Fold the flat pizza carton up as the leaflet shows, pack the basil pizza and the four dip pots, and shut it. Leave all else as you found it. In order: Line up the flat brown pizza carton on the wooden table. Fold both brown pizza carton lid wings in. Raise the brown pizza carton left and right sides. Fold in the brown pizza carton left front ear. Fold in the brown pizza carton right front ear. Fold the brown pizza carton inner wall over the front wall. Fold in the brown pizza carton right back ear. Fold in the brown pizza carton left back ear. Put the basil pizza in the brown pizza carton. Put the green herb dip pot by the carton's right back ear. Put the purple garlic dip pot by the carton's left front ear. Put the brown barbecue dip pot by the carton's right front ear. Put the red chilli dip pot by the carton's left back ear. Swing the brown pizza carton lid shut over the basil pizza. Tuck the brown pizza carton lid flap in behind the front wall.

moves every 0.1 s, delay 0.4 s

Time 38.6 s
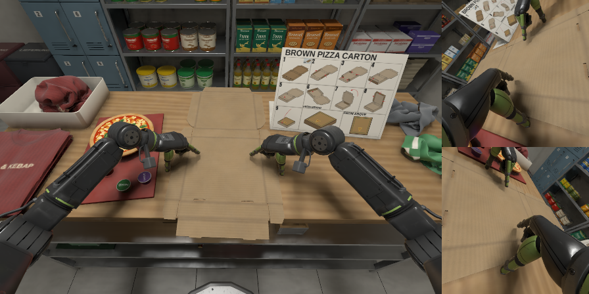C549 R538639352490599507421488560072t515488623i516606624m507544574r490540566l479539560e602603272 L466639355510599506416512446072t515512623i516394624m507456574r490460566l479461560e402603277 E500549

hold
hold
R500498499
hold
hold
hold
R500501499 L500501500
R500503499 L500503500
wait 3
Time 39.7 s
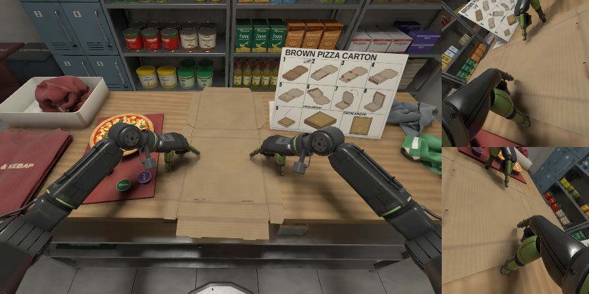C549 R538639353491599507421488560072t515488623i516606624m507544574r490540566l479539560e602603272 L466640355510599506416512446072t515512623i516394624m507456574r490460566l479461560e402603277 E500549

R500501499
R500503499
hold
hold
R500502499 L500500499
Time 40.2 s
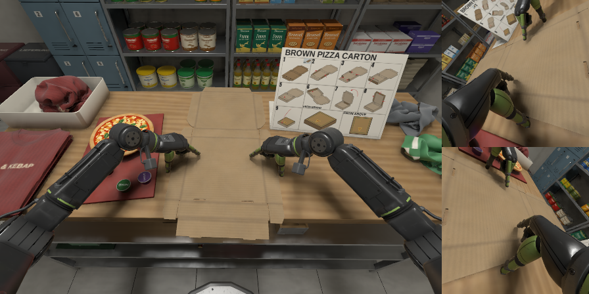C549 R538639353491599507421488560072t515488623i516606624m507544574r490540566l479539560e601603272 L467640355510599506416512446072t515513623i516394624m507456574r490460566l479461560e402604277 E500549

hold
hold
Rt501502501 L500502499
L500504499t501499500
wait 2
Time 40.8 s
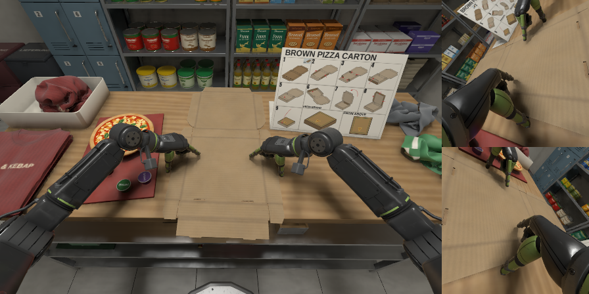C549 R538640353491599507421489560073t515487623i516606624m507544574r490540566l479539560e601603273 L467640355510599506416512446072t515513623i516394624m507456574r490460566l479461560e402604277 E500549

Lt501498501
hold
Lt501497501
R500502499
R499503500 L501503500
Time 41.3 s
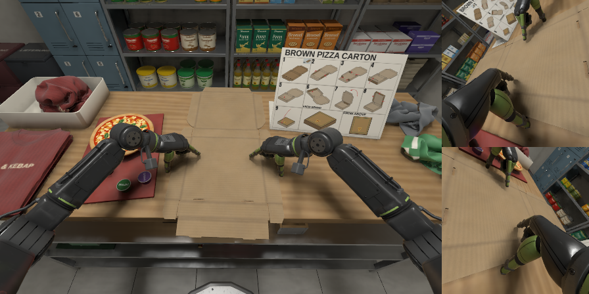C549 R538640353491599507421489560072t515488623i516606624m507544574r490540566l479539560e601603273 L467640355509599506416511446073t515514622i516394624m507456574r490460566l479461560e402604278 E500549

R497504502 L502504501
R496504502 L504504501
R495504501 L505504500t502494502
R495504500t501506502 L505504499
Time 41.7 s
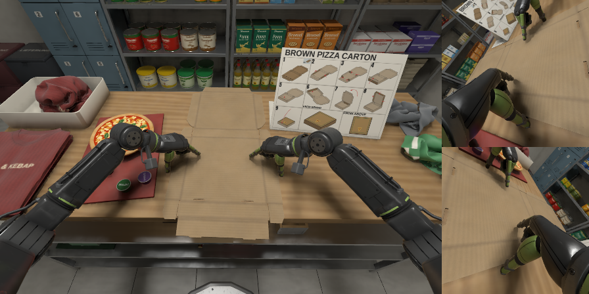C549 R538640353491599507421489560073t515487623i516606624m507544574r490540566l479539560e601603273 L467640355509599506416511446073t515514622i516394624m507456574r490460566l479461560e402604278 E500549

R494503497t501508503 L505503496t502490503
R495503485501499502500t501511504 L504503485t503489504
R496503473t502512504 L501503472501499498500t504488504
R496503465t506510503 L498504464t507490503
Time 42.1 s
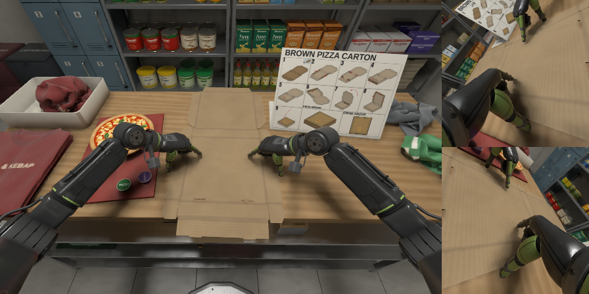C549 R536640354492599507421489560078t514482620i516606624m507544574r490540566l479539560e599603275 L468641356509599506416511446077t514518621i516394624m507456574r490460566l479461560e404604279 E500549

R496504463t511508503 L498505461500498498500t510492502
R495505463499499502500t513507503 L499505461t512495502
R495505464t515506503 L499506462t514497501
R495505465t516506503 L499506463t515499501
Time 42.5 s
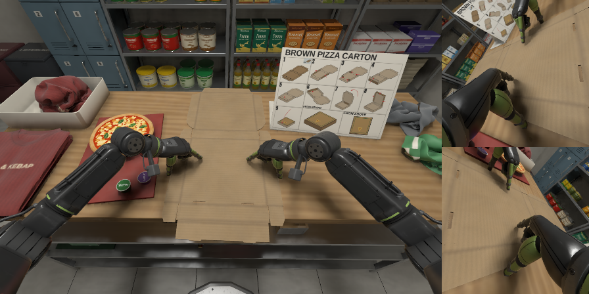C549 R535640346492599508420489559072t507488622i516606624m507544574r490540566l479539560e603604269 L468640347509599507416511446070t508511623i516394624m507456574r490460566l479461560e399605273 E500549

R496504465500500502500t516506503 L499505463500498498500t516499501
R496504464t515507503 L500506462t516499501
R495504466500500502500 L500505464
R496504478t512508502 L500505476t514496501
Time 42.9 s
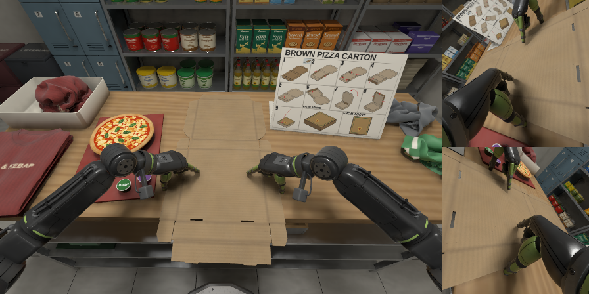C549 R534640332492599507419489558072t511488623i516606624m507544574r490540566l479539560e608604261 L467640333508599507417511445070t510510623i516394624m507456574r490460566l479461560e392605263 E500549

R497504490 L501504489
Lt513494501
L503504498t510493501
Rt510511503
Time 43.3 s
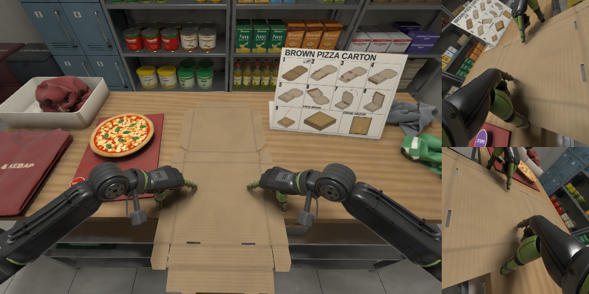C549 R533640321492599507419489557073t516487623i516606624m507544574r490540566l479539560e612602254 L466641321508599507417511445075t515515622i516394624m507456574r490460566l479461560e387604255 E500549

R499501497t501511503i499491501 L501501497t500489504i499509501
R504495497t499509503i500489502 L496495497t498489504i500511501
R506484499t498507502i500487501 L494484497t498491504i500513501
R504469502501501503500i500487492 L497470498t498499501i500513491
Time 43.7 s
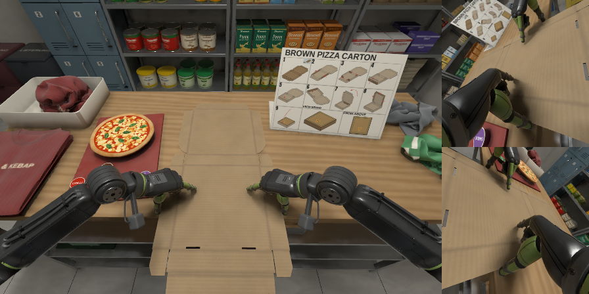C549 R533640320492599507419490557075t517485622i516606624m507544574r490540566l479539560e612602254 L466641320508599507417510445077t518517620i516394624m507456574r490460566l479461560e387603254 E500549

R503465509502501502500t499500500i500489489 L502466495500502499500i500514485
R503475521503501503500i501489483 L508478490500506499500i501512484
R504488531504502504500t500502500i501492492 L513493485500508498500t500495501i501505495
R504495537505503505500t500513502i500496503m500500499r500500498l500500499 L516501482501509498500t500483503i500503503m500500498r500500498l500499498
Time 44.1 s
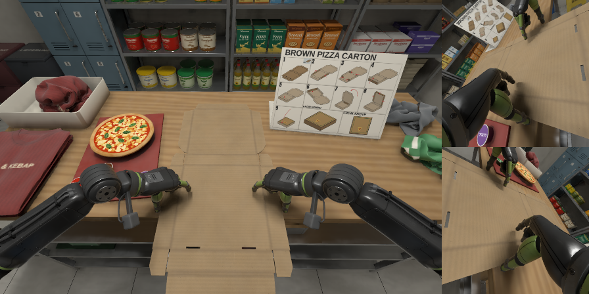C549 R535634320490599507419488558059t516493624i515589624m507544574r490540566l479539560e615599254 L465635319510599507418512444060t516509624i515411624m507456574r490460566l479461560e384600254 E500549

R504497538506503505500t500507500i500497498m499500500r500501500l501500500 L516503481501510498500t500489501i500503498m499500500r500499500l500500499
R504497537506503504500t500508498i500499496l501500500 L515504481501511499500t500490498i500501495r500500501
R504497537506503504500t500506494i500501494r500500501 L515504481500511499500t500494494m500500501r500500501l500500501
R503497537506503504500t499508490i500500498 L515503481500510498500t500492490i500500499
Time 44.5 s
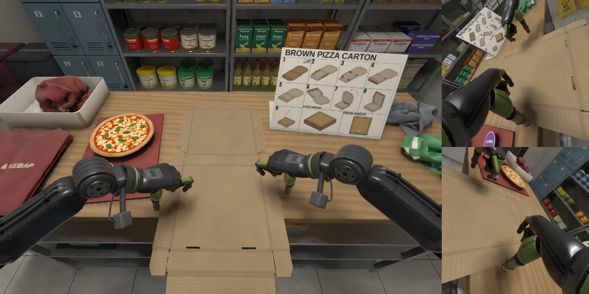C549 R536627332485598513422480559050t515496625i516577612m507544574r490540566l479539560e613599259 L469630314512599506413514453051t515505625i516422612m507456574r490460566l479461560e384599255 E500549

R503497538506503505500t500513483m501500500 L516503481500510498500t501488484i500501500
R504497536506503505500t501513489i501497499 L515504481501510499500t501489487i500501500
R504498537506503505500t500509501i501491497m500500498r500500498l500500498 L515504482501510499500t500493501i501507498m500500498r500500498l500500499
R504497537506503504500t500499500i499500500m500499500r500500499l499500500 L516504481500510498500t499505504i500501500m500501500r500500499l501500500
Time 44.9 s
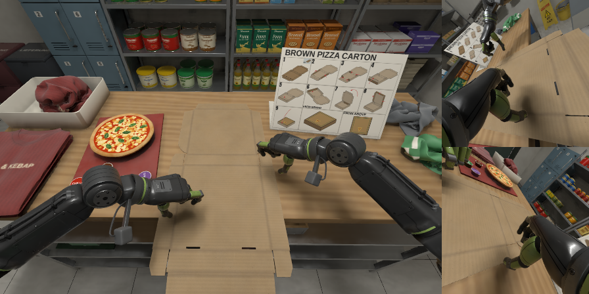C549 R538626349479596521426471560038t515507620i516577608m506544574r490540566l479539560e608601265 L476631306515599505407516468037t515492620i516424607m506456574r490460566l479461560e385601255 E500549

R504497537506503504500t500499496i499502501r500501500 L516503482500510498500t500501498i500501500m500500501
R504497537505503504500t500498493m500500501r500500501l500500501 L515504481500510499500t500494493i500503499m500500499r500500499l500500499
R503497537505503504500t500500496i500502500 L515503482501510499500t501498494i500498500m500499500r500500501l500500501
R503497538506503505500t500501499 L515503482501510498500t501499498
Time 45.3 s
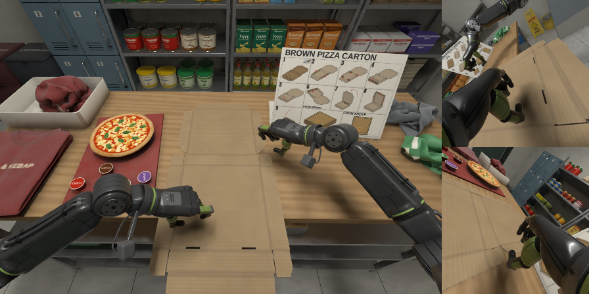C549 R539625366474592530430461560023t516519613i517570606m506544573r490540565l479539559e602602272 L483633298518598503403518482026t516483614i517428607m506456573r490460565l479461559e388604256 E500549

R503497531505503504500 L513503484500509498500t500501499m500500501l500500501
R502498516503502502500 L507502490
hold
L500499499500500500500
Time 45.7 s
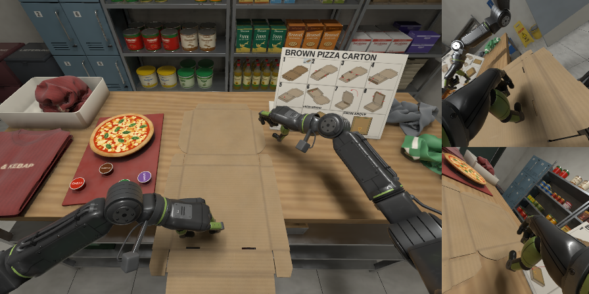C549 R540624383469587537436452560027t516518606i516575607m506544574r490540566l479539560e594603281 L489635290520598501402520497025t516482607i517427607m506456574r490460566l479461560e391607257 E500549

hold
hold
R500511500 L500508499e503504495
R501522501 L500517499
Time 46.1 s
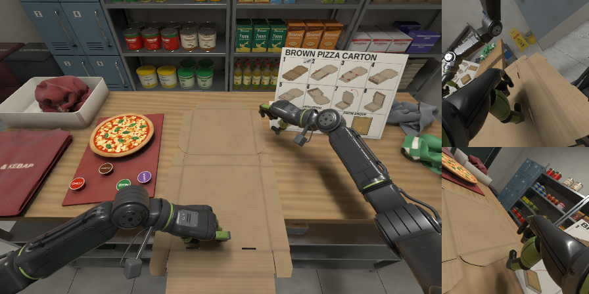C549 R541624387468586540438449559026t516519607i516575607m506544574r490540566l479539560e591602283 L491636288521598500402521501025t516481606i517425607m506456574r490460566l478461560e393608257 E500549

R501524500 L500518499
R500519500 L500514499
R500515499 L500511499
R500511499 L500508499
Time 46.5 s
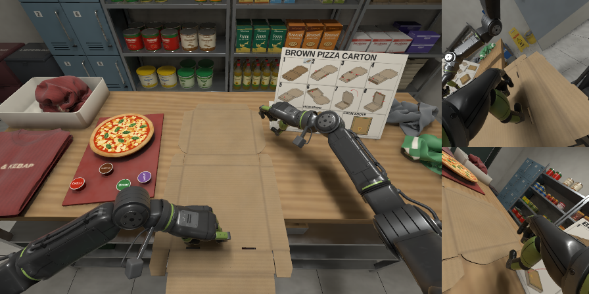C549 R541629388468586540438449559026t516519607i516575607m506544574r490540566l479539560e589604283 L491639288521598499402521501025t516481606i517425607m506456574r490460566l478461560e393609255 E500549

R500510499 L499507499
R499509499 L500506499
R492504499 L500504499t501501500
R484498499
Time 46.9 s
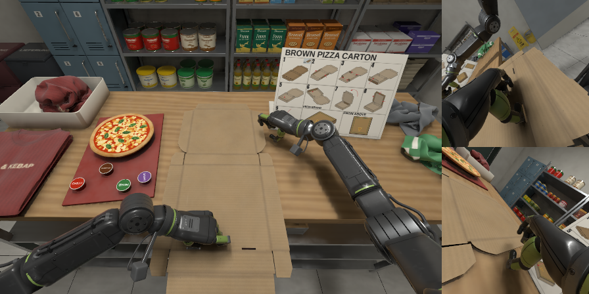C549 R541636388468586540438449559026t516519607i516575607m506544574r490540566l479539560e587606282 L491644288521598500402521501025t516481606i517425607m506456574r490460566l478461560e394610254 E500549

R479495499
R481495499 L499498499
R488497499 L500490499t502501501
L500481500
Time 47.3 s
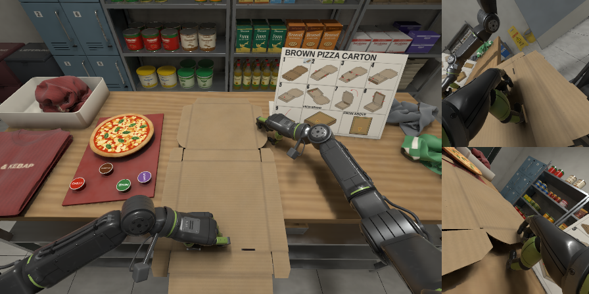C549 R538638388468586540438449559026t516519607i516575607m506544574r490540566l479539560e585607282 L491646288521598500402521501025t516481606i517425607m506456574r490460566l478461560e394610253 E500549

L501477505t500500501
L503480512500500499500t499500500
L506487526500500498500
L508493539500500496500
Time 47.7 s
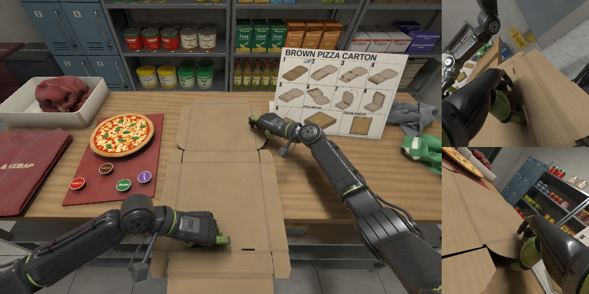C549 R533637388468586540438449560026t516518607i516575607m506544574r490540566l479539560e583607283 L492642288521598500402521501026t518482607i517425607m506456574r490460566l478461560e394610255 E500549

L510496546500500496500
L511497547500500496500
L510498547500500496500
L510498548501500496500
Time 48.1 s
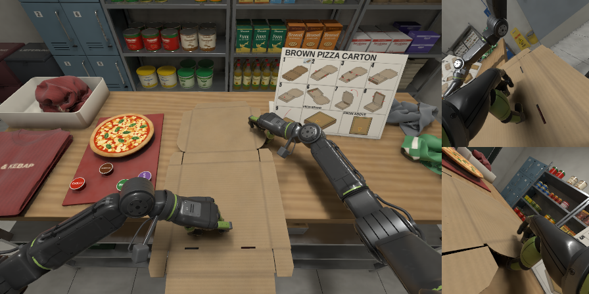C549 R533637388468586540438449559026t516518607i516575607m506544574r490540566l479539560e583607283 L494637299524597500403524501026t517482607i517425607m506456574r490460566l478461560e397609263 E500549

Rt501500499 L510498547501500496500
L509499544501500496500
L507503534500500497500
L505508524501500498500
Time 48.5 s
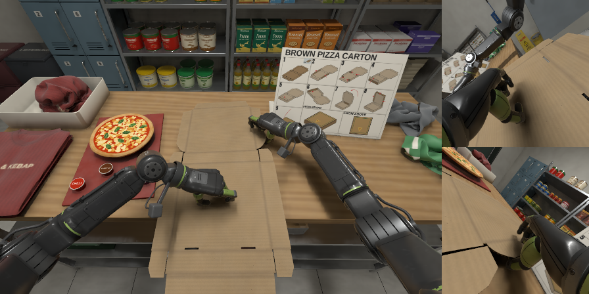C549 R533637388468586540438449559026t516518607i516575607m506544574r490540566l479539560e583607283 L498636320529596499404529501026t517482607i517425607m506456574r490460566l478461560e407609274 E500549

L503514512
L500516503
L499512499500499500500t499500500
hold
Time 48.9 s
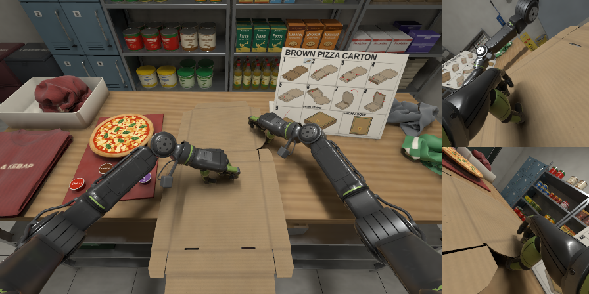C549 R533637387468586540438449559026t517519606i516575607m506544574r490540566l479539560e583607282 L502638335534594499406534501026t517482607i517425607m506456574r490460566l478461560e416609282 E500549

hold
R498496498503494497500t500500501
R498493496507488495500
R497491494509485495500
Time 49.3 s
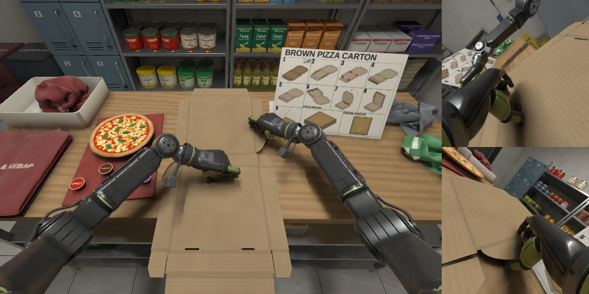C549 R533638387468586540438449559026t517518606i516575607m506544574r490540566l479539560e583607283 L502642337534594500406534501026t516482607i517425607m506456574r490460566l478461560e417610282 E500549

R497492494508485496500t499501499
R497492494508485496500
R497492494508485495500
R498493494507485495500 Lt499500499
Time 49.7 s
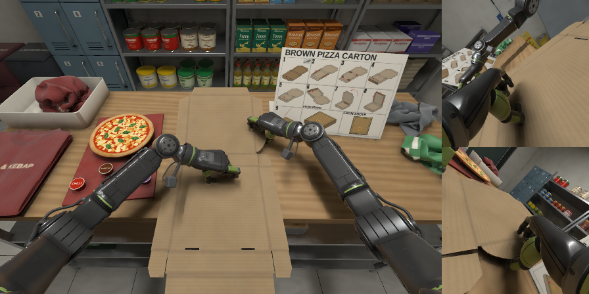C549 R532636386466584543428448545027t517518607i516575607m506544574r490540566l479539560e583607284 L502642337533594500406533501026t516482607i517425607m506456574r490460566l478461560e417610282 E500549

R498492494507485495500
R498490492509487495500
R498486489511489495500 Lt499500500
R499483484513491495500
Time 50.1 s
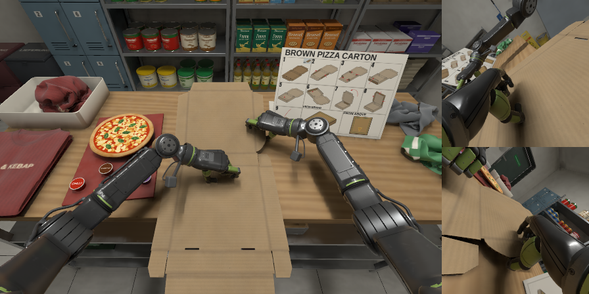C549 R531633384462581544417449522027t516518607i516575607m506544574r490540566l479539560e581604287 L502642337533594500406533501026t516482606i517425607m506456574r490460566l478461560e417609282 E500549

R499480481514492495500t500502498
R498480480515493496500
R498482480516493496500 Lt500500501
R498486479515494495500
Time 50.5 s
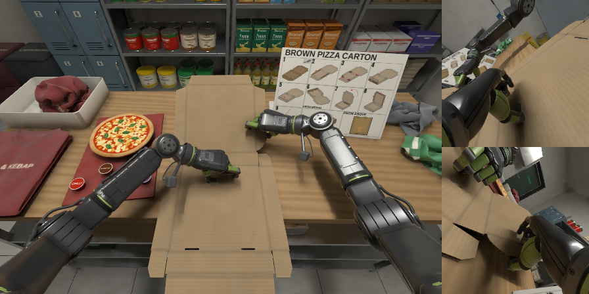C549 R530628380460576551411454499027t516518607i516575607m506544574r490540566l479539560e584604286 L502642336533594500406533501025t516481606i517425607m506456574r490460566l478461560e417609282 E500549

R498488479515494494500e515503484
R499489479515494494500
R499491482513495495500t501500500
R499498497502499500500
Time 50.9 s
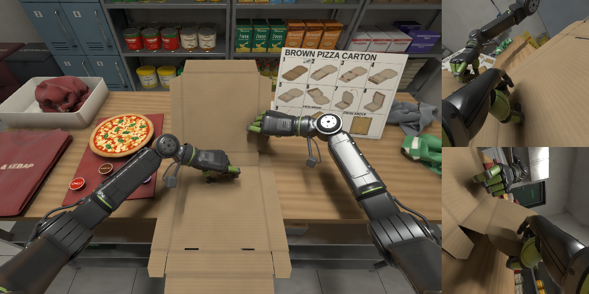C549 R529621372459566563409462481025t516519606i516575607m506544574r490540566l479539560e589607278 L502642337533594500406533501025t517481607i517425607m506456574r490460566l478461560e417610282 E500549

R499505513490504504500t501499500
R499509521483506506500t501499500 L499502499t499501499
R500511522482507506500
R500514521482507505500t501500500
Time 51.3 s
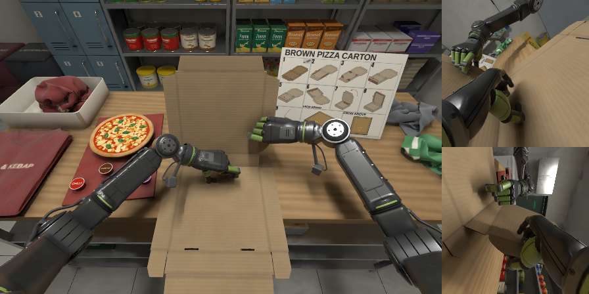C549 R529618368459558570409471470025t517519606i516575607m506544574r490540566l479539560e593608274 L502642337533594500406533501025t517481607i517425607m506456574r490460566l478461560e417610282 E500549

R500517519482508505500t501500500
R500519519482508504500
R500520518484508504500 L498499499501500499500t499501500
R500512511490505502500 L492482499503499498500
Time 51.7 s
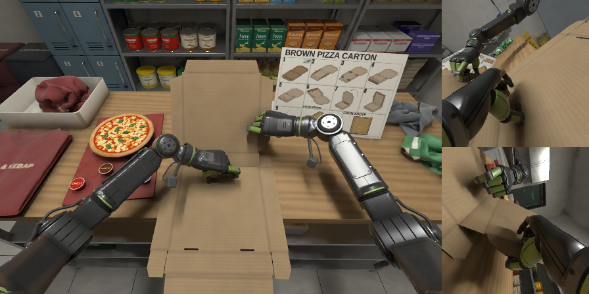C549 R530624376459571557410458488026t518518606i516575607m506544574r490540566l479539560e587605282 L502642337533594500406533501026t517481606i517425607m506456574r490460566l478461560e417610282 E500549

L486465500506497497500
L481460505507496496500
L478468512507496496500t501500500
L474480523508496496500
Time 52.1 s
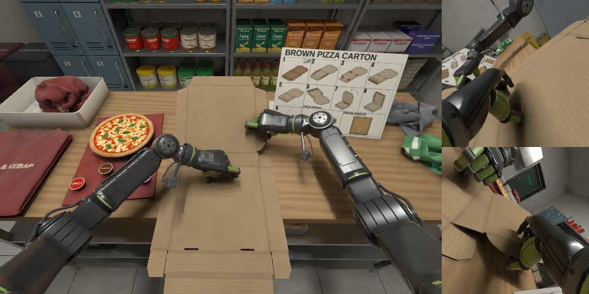C549 R530632383459580545413452506026t519518606i516575607m506544574r490540566l479539560e581602289 L501640336534594502406534501026t516482606i517425607m506456574r490460566l478461560e416609281 E500549

L471490531508495496500
L469495535507495496500
L468496536507495497500
L469496535508495497500
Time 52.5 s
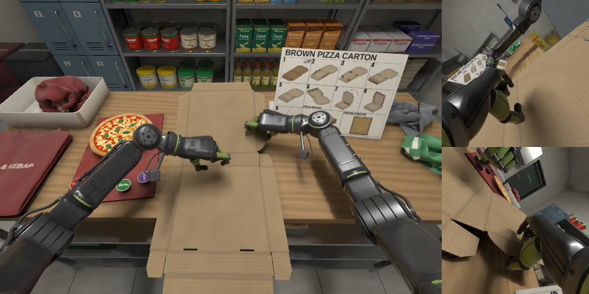C549 R530632383460580545412452506026t519518606i516575607m506544574r490540566l479539560e581602289 L492626343539591514408539499026t516482606i517425607m506456574r490460566l478461560e408606280 E500549

L469496535508495497500
L469496535508496497500
R500499499 L469496536508496497500
Rt499500500 L469497536508495497500
